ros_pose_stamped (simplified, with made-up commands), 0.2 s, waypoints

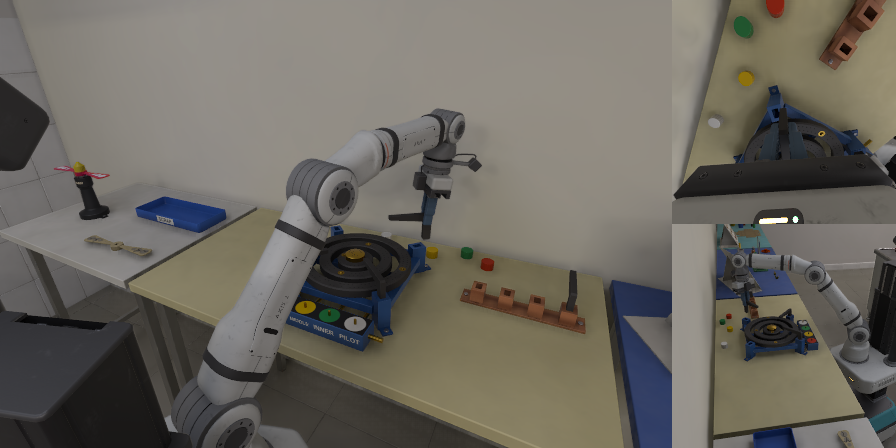R 555 -339 161, -3 12 -99, -96 -27 0, 12. Base. Camera -313 -282 560, 88 17 -43, 17 -98 -4
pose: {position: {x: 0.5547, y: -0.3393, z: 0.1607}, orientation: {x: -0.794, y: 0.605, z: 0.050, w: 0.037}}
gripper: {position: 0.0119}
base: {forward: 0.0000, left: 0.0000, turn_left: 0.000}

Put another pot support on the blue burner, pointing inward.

pose: {position: {x: 0.5662, y: -0.3195, z: 0.1443}, orientation: {x: -0.846, y: 0.529, z: 0.058, w: 0.034}}
gripper: {position: 0.0000}
base: {forward: -0.0003, left: 0.0000, turn_left: 0.000}
